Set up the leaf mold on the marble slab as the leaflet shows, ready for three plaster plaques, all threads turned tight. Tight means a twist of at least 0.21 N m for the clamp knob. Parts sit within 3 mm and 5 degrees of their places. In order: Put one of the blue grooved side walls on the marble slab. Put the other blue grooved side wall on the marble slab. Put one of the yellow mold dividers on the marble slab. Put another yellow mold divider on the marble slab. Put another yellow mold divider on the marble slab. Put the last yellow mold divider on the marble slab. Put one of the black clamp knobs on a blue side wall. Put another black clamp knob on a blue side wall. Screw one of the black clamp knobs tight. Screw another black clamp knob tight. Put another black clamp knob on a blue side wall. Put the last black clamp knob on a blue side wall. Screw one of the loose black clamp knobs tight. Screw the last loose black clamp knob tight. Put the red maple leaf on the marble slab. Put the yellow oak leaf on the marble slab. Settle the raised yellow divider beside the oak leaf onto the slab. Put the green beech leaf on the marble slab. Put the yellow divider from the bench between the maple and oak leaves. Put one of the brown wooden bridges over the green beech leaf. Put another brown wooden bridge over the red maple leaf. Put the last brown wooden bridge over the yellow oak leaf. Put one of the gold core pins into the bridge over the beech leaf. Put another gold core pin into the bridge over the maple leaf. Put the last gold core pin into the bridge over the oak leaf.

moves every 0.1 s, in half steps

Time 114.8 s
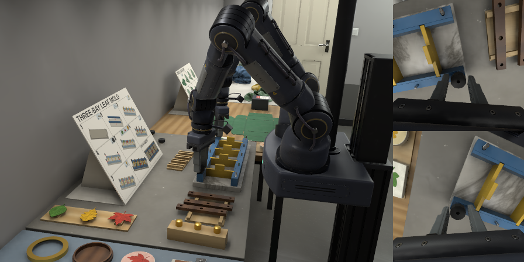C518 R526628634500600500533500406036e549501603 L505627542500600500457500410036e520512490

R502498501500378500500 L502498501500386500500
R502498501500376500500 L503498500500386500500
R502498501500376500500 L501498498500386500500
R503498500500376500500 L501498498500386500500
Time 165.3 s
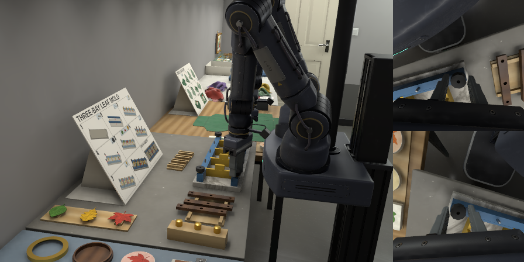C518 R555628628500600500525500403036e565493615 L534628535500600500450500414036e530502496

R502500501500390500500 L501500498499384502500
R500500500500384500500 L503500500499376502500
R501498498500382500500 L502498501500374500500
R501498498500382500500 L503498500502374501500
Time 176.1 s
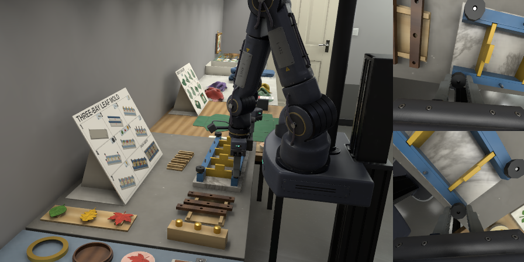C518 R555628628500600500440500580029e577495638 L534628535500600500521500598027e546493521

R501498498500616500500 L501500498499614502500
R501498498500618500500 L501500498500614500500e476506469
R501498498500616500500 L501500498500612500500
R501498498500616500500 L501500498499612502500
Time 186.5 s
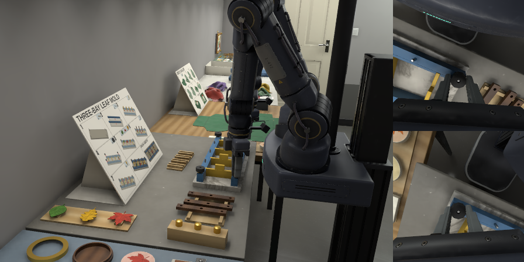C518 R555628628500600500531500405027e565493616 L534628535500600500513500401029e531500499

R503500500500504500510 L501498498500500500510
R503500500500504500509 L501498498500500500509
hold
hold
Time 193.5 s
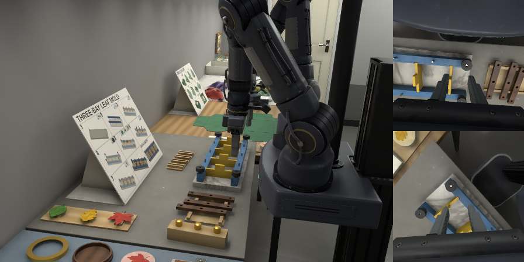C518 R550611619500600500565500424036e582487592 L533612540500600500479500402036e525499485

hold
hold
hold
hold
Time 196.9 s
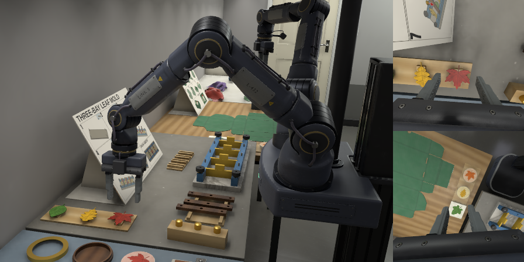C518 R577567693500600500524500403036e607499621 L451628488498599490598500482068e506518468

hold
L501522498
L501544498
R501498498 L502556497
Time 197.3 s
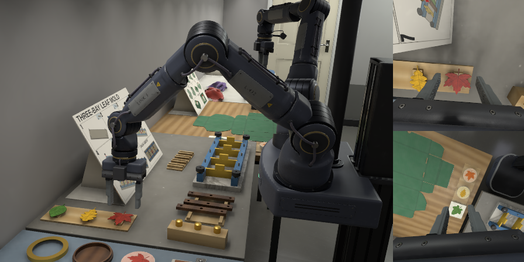C518 R577567693500600500524500403036e607499621 L451633488498599490598500482068e504521469

L501548498
L501530498
hold
hold
L501498498502500501495
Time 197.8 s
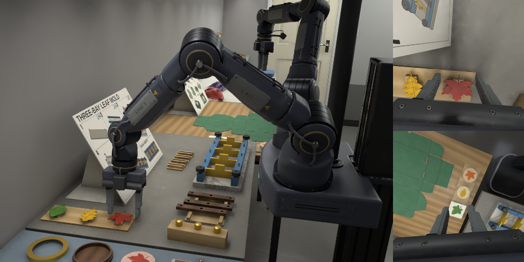C518 R577567693500600500524500403036e607499621 L451639488498599490598500482068e501524470

hold
hold
hold
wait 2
L504498498500500500496
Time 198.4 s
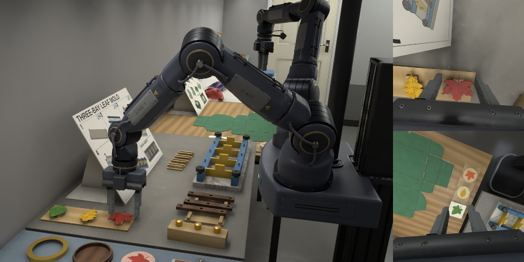C518 R577567693500600500524500403036e607499621 L451639488498600490598500482063e501524469

hold
L501500498
hold
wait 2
L501468498
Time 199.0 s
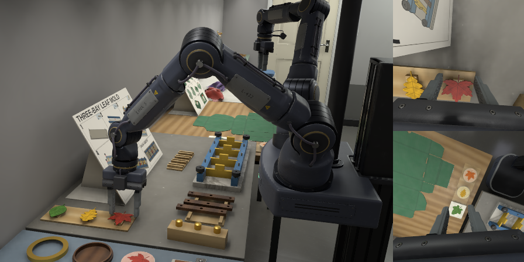C518 R577567693500600500524500403036e607499621 L451639488498600490598500482060e501524469

L504436501
L516418515500508500500
L534426535500516500500
L554450561500530500500
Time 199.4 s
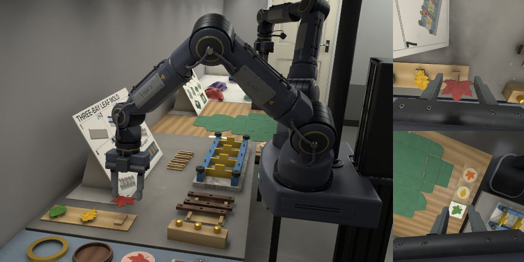C518 R577567693500600500524500403036e607499621 L454626491497599490597500477060e508515468

L572476583500540500500
L583494594500546500500
L585498596500546500500
L585500596500546500500
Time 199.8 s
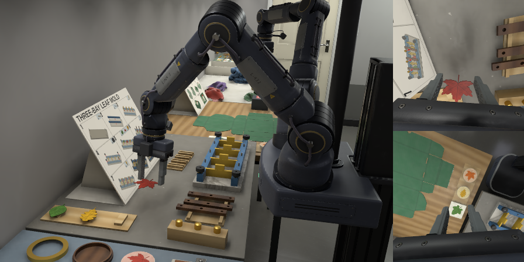C518 R577567693500600500524500403036e607499621 L470623509494599491586501449060e513509475

L585500593501546498500
L585500596501548498500
L585498593500546500500
L583498591500546500500
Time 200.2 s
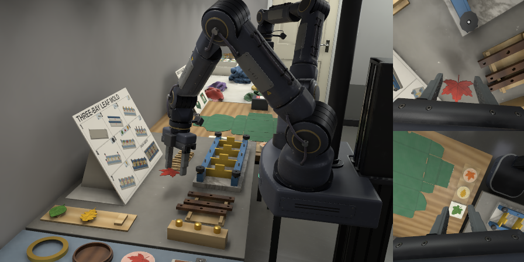C518 R577567693500600500524500403036e607499621 L487623529492599493565500424060e515507484

L587498597501546498500
L583500594501544498500
L585500596500546500500
L585500593500546500500
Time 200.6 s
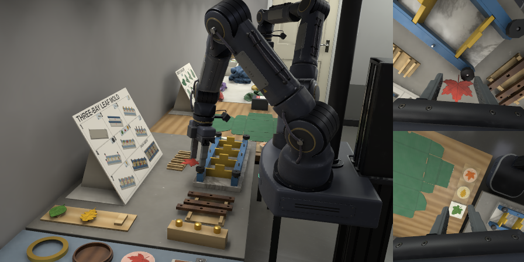C518 R577567693500600500524500403036e607499621 L505623548490599496537500407060e518507497

L587498597500546500500
L583498594501546498500
L583498594501546498500
L583500591503546500500
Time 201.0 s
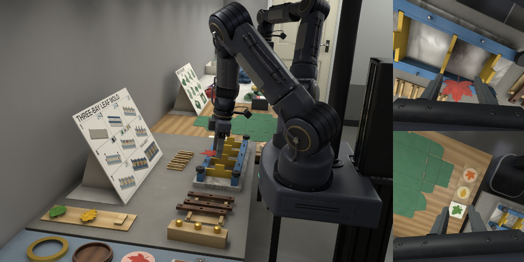C518 R577567693500600500524500403036e607498621 L522623568490600499504500400060e521511512

L580500586502544501500
L563504568500534500500
L544506548500522500500
L523506523
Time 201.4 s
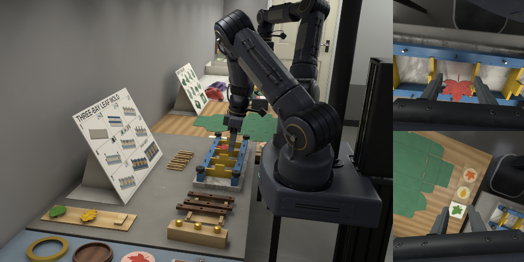C518 R577567693500600500524500403036e607498621 L535624583490600501480499402060e525515524

hold
hold
hold
hold
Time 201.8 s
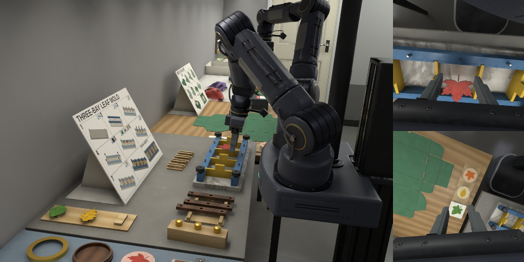C518 R577567693500600500524500403036e607498621 L536624584490599502479500402060e525516524

hold
L502500497500502500500
L502502497
L502504497500502500500
L502508497
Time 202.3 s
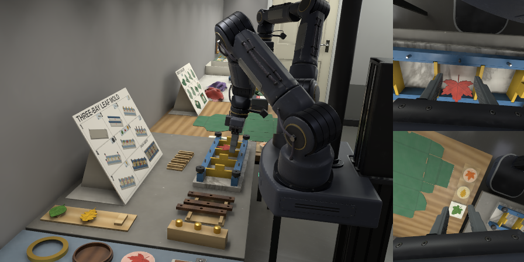C518 R577567693500600500524500403036e607498621 L536625584490600502478500403060e525516525

L502510497
L501510498
L501510498
L501510498
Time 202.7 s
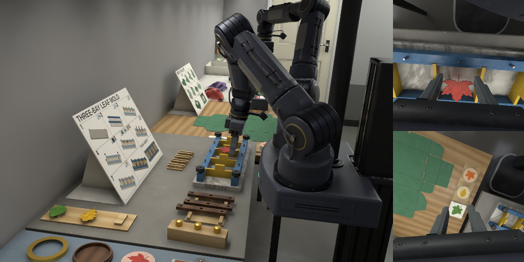C518 R577567693500600500524500403036e607498621 L536627584490600502477500403060e525517526

L502512497
L502510497
L500510497
L500510497
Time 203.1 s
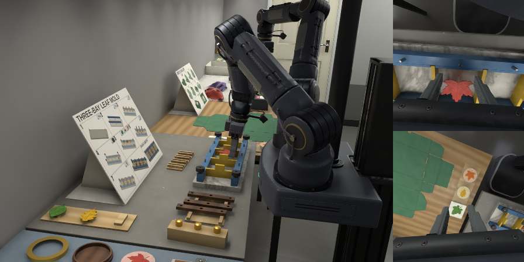C518 R577567693500600500524500403036e607498621 L536629584490600502477500403060e525518527

L501512498
L502510497
L501510498
L501510498
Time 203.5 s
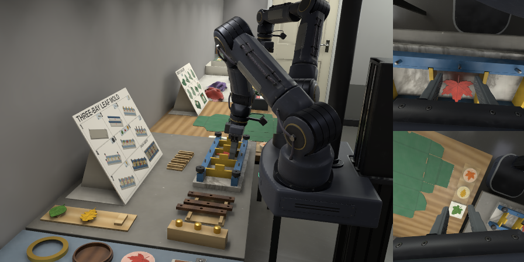C518 R577567693500600500524500403036e607498621 L536632584490600502477499403060e525519528

L501510498
L501510498
L502510497
L502512497
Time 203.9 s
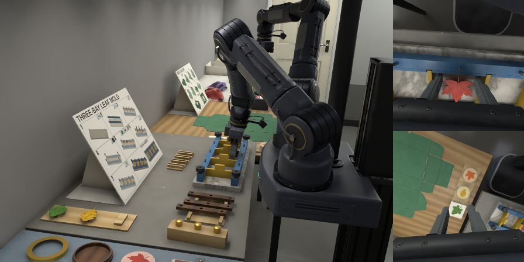C518 R577567693500600500524500403036e607498621 L536634584490600502477500403060e525521529

L501512498
L501510498
L501506498
hold
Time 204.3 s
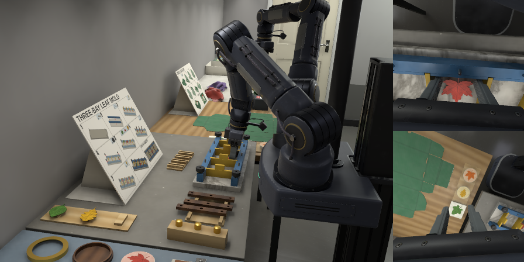C518 R577567693500600500524500403036e607498621 L536637584490600502477500403060e525522530

hold
hold
L501500498502500501504
hold
hold
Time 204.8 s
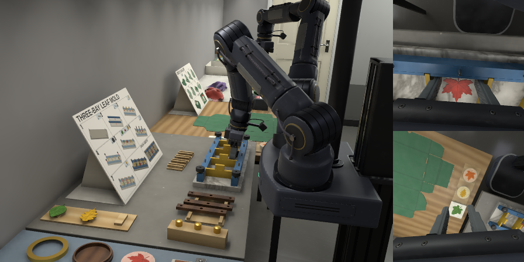C518 R577567693500600500524500403036e607498621 L536637584490599502477500403064e525522531

hold
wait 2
L502464497
L499430494500500500490
L490412484500496500500
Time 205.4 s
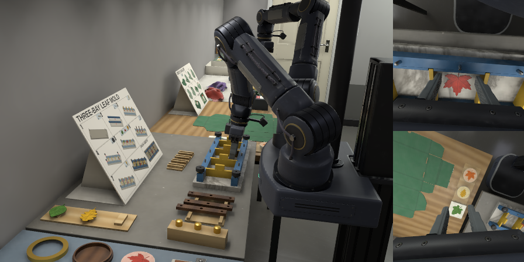C518 R577567693500600500524500403036e607498621 L536630584490599503477500403064e525518527

L476420469500488497500
L450450440500476497500
L427480414500464497500
L416498400501458498500
